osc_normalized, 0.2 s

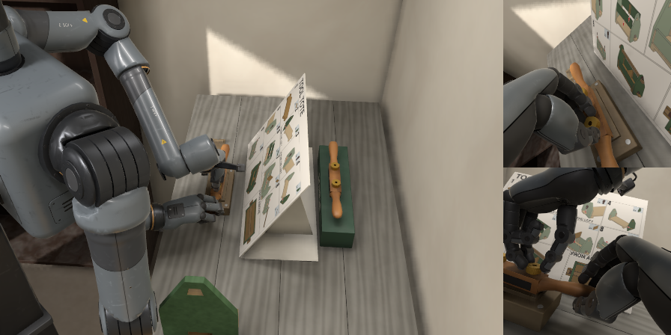R 388 -54 65, 69 -7 -72, 51 -66 55, 21, tips 17 28 124, 25 63 125, 6 66 125, -13 41 65. L 459 -7 82, 0 1 -100, -77 -64 0, 14, tips 17 -32 123, 25 -63 124, 6 -62 124, -13 -40 66. Base. Camera -188 -747 1063, 53 50 -69, 69 -72 0

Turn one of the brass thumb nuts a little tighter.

[0.000, 0.000, 0.000, 0.000, 0.000, 0.000, 0.61, 0.000, 0.000, 0.000, 0.000, 0.000, 0.000, 0.000, 0.000, 0.000, 0.000, 0.000, 0.000, 0.000, 0.000, 0.000, 0.000, 0.000, 0.000, 1.00, 0.019, -0.132, -0.077, -0.006, 0.073, -0.033, 0.000, 0.066, -0.041, 0.000, 0.000, -0.006, 0.000, 0.000, 0.000]
